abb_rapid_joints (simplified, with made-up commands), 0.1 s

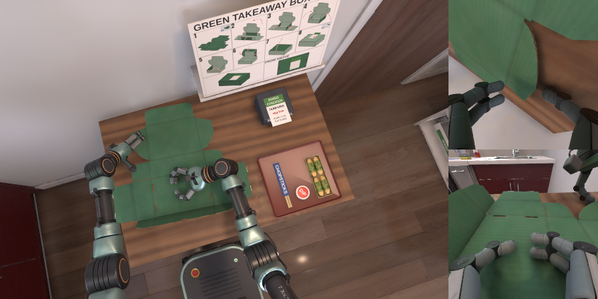R joints 28 -7 58 57 -84 -4, 562 28 16, 2 89 -46, 100 0 4, 20, tips 0 -20 129, 12 18 130, -12 17 129. L joints 54 -3 30 22 -53 -76, 772 130 28, 50 -34 -80, -21 85 -49, 57, tips 0 38 136, 12 -36 137, -12 -36 137. Torso joints 754. Base. Camera 413 -133 1147, 20 -6 -98, -28 -96 0
T_ROB_R: MoveAbsJ [28.1,-6.5,57.6,57.0,-83.9,-3.8], v10, fine, tool0;
T_ROB_R: g_MoveTo 19.9;
T_ROB_R: Set_thumb [0.0,-19.6,129.4];
T_ROB_R: Set_index [11.5,18.1,130.3];
T_ROB_R: Set_middle [-11.5,16.8,129.5];
T_ROB_L: MoveAbsJ [53.9,-2.7,29.8,21.6,-53.3,-76.5], v10, fine, tool0;
T_ROB_L: g_MoveTo 57.0;
T_ROB_L: Set_thumb [0.0,37.6,136.1];
T_ROB_L: Set_index [11.5,-36.5,136.9];
T_ROB_L: Set_middle [-11.5,-36.5,136.9];
Set_torso [753.6];
Set_base [0.0,0.0,0.0];

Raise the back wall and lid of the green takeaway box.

T_ROB_R: MoveAbsJ [28.8,-6.3,53.1,57.2,-83.0,-5.1], v200, fine, tool0;
T_ROB_R: g_MoveTo 27.0;
T_ROB_R: Set_thumb [0.0,-18.9,129.6];
T_ROB_R: Set_index [11.5,18.9,130.7];
T_ROB_R: Set_middle [-11.5,30.3,138.5];
T_ROB_L: MoveAbsJ [55.2,-2.6,27.1,22.0,-52.3,-77.1], v150, fine, tool0;
T_ROB_L: g_MoveTo 57.4;
T_ROB_L: Set_thumb [0.0,37.3,136.0];
T_ROB_L: Set_index [11.5,-36.5,137.0];
T_ROB_L: Set_middle [-11.5,-36.5,137.0];
Set_torso [752.3];
